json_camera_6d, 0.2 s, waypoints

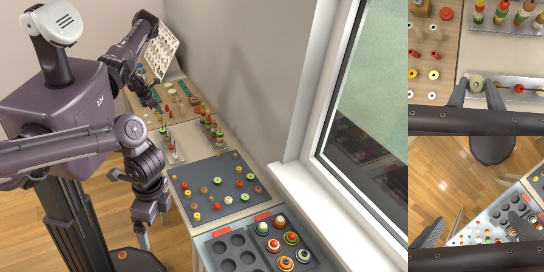R -121 215 809, 0 76 65, 27 -62 73, 110. L -225 -134 1702, 46 54 70, 38 60 -71, 31. Base. Camera 1166, 0 -76 -65
{"right": {"position": [-0.121, 0.215, 0.809], "rotation": [-0.963, -0.175, 0.206, 0.270, -0.623, 0.734], "gripper": 0.110}, "left": {"position": [-0.225, -0.134, 1.702], "rotation": [0.800, -0.596, -0.069, 0.383, 0.596, -0.706], "gripper": 0.031}, "base": [0.000, 0.000, 0.000]}

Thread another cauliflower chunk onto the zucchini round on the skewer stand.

{"right": {"position": [-0.122, 0.215, 0.809], "rotation": [-0.963, -0.174, 0.206, 0.270, -0.624, 0.734], "gripper": 0.110}, "left": {"position": [-0.225, -0.133, 1.702], "rotation": [0.800, -0.595, -0.069, 0.383, 0.596, -0.706], "gripper": 0.026}, "base": [0.000, 0.000, 0.000]}
